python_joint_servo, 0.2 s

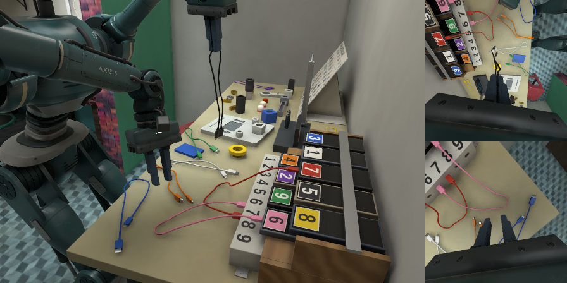R joints 118 37 -126 116 88 -71 106, 440 -187 113, 21 -17 -96, -51 -86 4, 22. L joints 131 -2 -112 54 -53 103 -64, 499 13 374, 6 15 -99, -92 40 0, 2. Torso joints 349. Base. Camera 735 -716 503, -28 85 -45, 95 32 1
right.servo_j([2.064, 0.641, -2.193, 2.031, 1.539, -1.237, 1.842])
right.gripper.move(0.022)
left.servo_j([2.285, -0.030, -1.950, 0.937, -0.927, 1.796, -1.121])
left.gripper.move(0.002)
torso.move(0.349)
base.move(0.000, 0.000, 0.000)

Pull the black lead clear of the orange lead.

right.servo_j([2.085, 0.738, -2.198, 2.062, 1.519, -1.223, 1.772])
left.servo_j([2.266, -0.020, -1.949, 0.979, -0.917, 1.752, -1.061])
left.gripper.move(0.000)
